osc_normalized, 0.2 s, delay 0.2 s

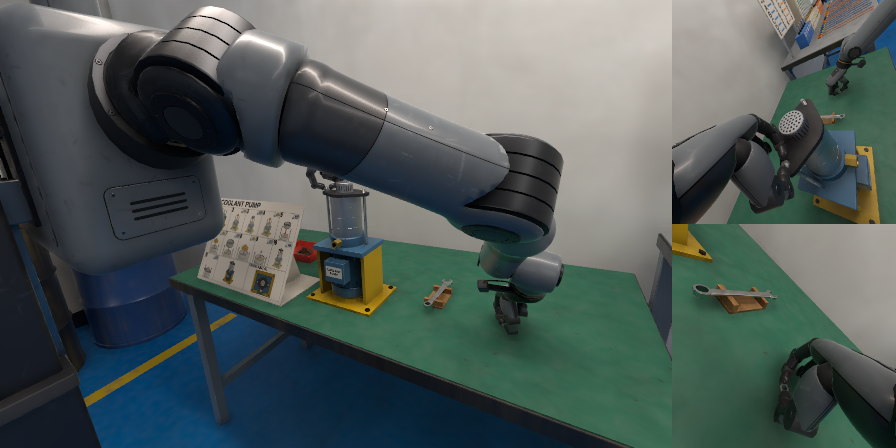R 627 -387 -1, 0 0 -100, 93 38 0, 1, tips 17 33 107, 25 57 108, 6 45 64, -14 43 56. L 573 73 312, 0 0 -100, -72 70 0, 2, tips 16 -33 108, 25 -58 109, 6 -45 63, -13 -42 57. Base. Camera -94 -499 456, 74 61 -27, 62 -78 -8

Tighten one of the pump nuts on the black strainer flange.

[0.000, 0.000, 0.000, 0.000, 0.000, 0.000, 1.00, 0.000, 0.000, 0.000, 0.000, 0.000, 0.000, 0.000, 0.000, 0.000, 0.000, 0.000, 0.000, -0.004, 0.002, -0.003, 0.001, 0.001, 0.615, 0.89, 0.000, 0.000, 0.000, 0.000, 0.000, 0.000, 0.000, -0.006, 0.019, 0.000, 0.006, 0.020, 0.000, 0.000, 0.000]
